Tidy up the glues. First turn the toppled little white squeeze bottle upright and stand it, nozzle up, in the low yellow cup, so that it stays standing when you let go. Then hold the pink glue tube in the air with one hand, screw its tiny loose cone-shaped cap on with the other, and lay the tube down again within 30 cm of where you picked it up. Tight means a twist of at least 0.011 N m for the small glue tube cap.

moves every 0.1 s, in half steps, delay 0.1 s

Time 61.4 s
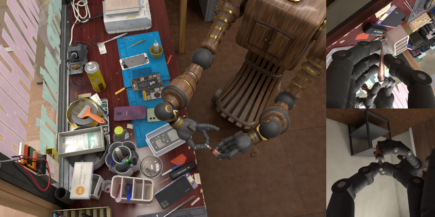C562 R544787357573557462550493586001t500490645i523584643m500509646r477578645e545767452 L561798350419551472492443419002t500512644i523493646m500492647r477491647e649816424

R504500500
L502498501
R505502498 L500500500
L500500500
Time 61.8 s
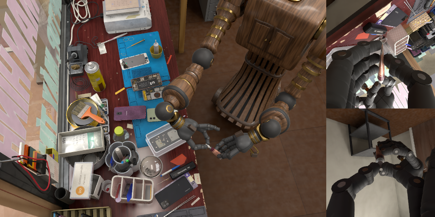C562 R544788358573557462550493586001t500490645i523584643m500509646r477578645e545767452 L561798350419551472492442419002t500512644i523493646m500492647r477491647e650816424

R502500501
L502498501
hold
hold
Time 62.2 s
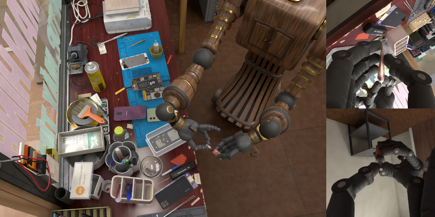C562 R545788357573557462550493587001t500490645i523584643m500509646r477578645e545767452 L561798350419551472492443419002t500512644i523493646m500492647r477491647e650816424

R500500500 L497498501
R502502501
hold
R503500499
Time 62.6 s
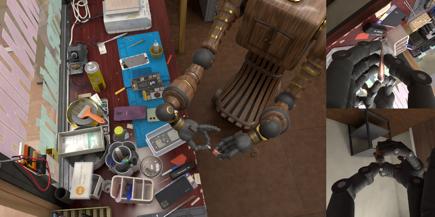C562 R545788357573557462550493586001t500490645i523584643m500509646r477578645e545767452 L560798350419551472492443419002t500512644i523493646m500492647r477491647e649816424

R504498501
hold
L497500501
hold
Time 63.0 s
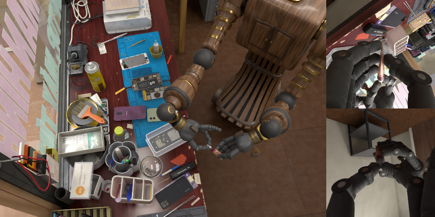C562 R546788357573557463550493587001t500490645i523584643m500509646r477578645e546768452 L561798350419551472492442419002t500512644i523493646m500492647r477491647e650816424

R500498500505504498500
R502498501530526483500
R502500501556546466500
R502500501567554459500 L500498500
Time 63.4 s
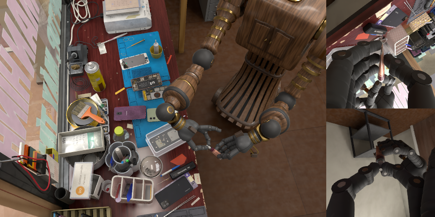C562 R545788357573557462556482581001t500490645i523584643m500509646r477578645e546768452 L561798350419551472492443419002t500512644i523493646m500492647r477491647e649816424

R502500501569556460500
R502500501568554462500 L502498501
R502500501567554459500
R502500501567556459500
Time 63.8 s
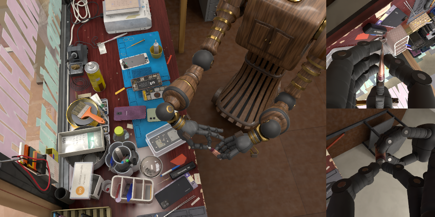C562 R545788357574554460567432531001t500490645i523584643m500509646r477578645e546771453 L561798350419551472492443419002t500512644i523493646m500492647r477491647e649816424

R501498503566556461500 L501498503
R502498501566554461500
R503500499567554459500
R503500499567554459500
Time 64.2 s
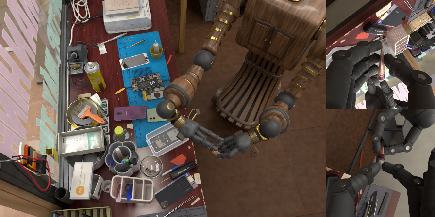C562 R545788357572553456541416466001t500490645i523584643m500509646r477578645e547775455 L561798351419551472492443419002t500512644i523493646m500492647r477491647e649816424

R502498501567554459500 L502498501
R502498501567554459500
R502500501569554460500
R501500503569554460500
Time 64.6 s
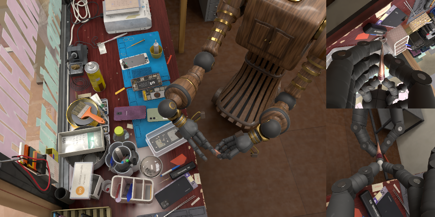C562 R545788357570554453493441420001t500490645i523584643m500509646r477578645e548777455 L561798350419551472492443419002t500512644i523493646m500492647r477491647e650816424

R499498502567556459500 L497498501
R499498502569556460500
R500498500569556460500 Lt500493497m500505498
R504498501569558458500 L504498501
